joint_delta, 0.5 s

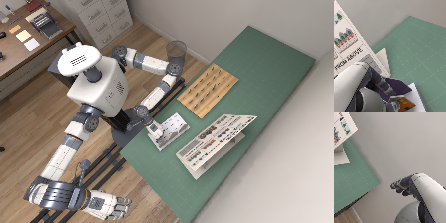R joints 12 96 35 103 97 -98 16, 402 -478 1164, 0 0 -100, 100 0 0, 96, tips 15 -12 123, 21 106 124, 4 106 125, -13 107 122, -28 104 102. L joints 81 5 -90 116 37 -86 83, 422 -152 876, 13 -9 -99, -87 47 -15, 0, tips 15 -37 124, 16 -58 126, 6 -45 65, -10 -42 58, -22 -41 52. Torso joints 589. Base. Camera 629 -346 1877, -19 35 -92, 94 32 -8

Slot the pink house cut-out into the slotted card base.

R498507500496505503500500 L544582559536581503450503t500503500i499498500m500501507r500501506l500501507 T497 B500500500
